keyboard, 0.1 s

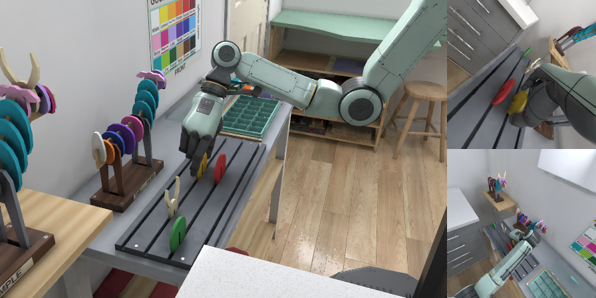R -38 541 879, -14 99 2, -32 -3 -95, 46, tips 19 12 149, 19 101 150, 8 52 89, -13 48 79. Base. Camera 580, 2 50 87, 100 -3 0

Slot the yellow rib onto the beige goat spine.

> x2 thumb 0 2 0 index 0 -2 0
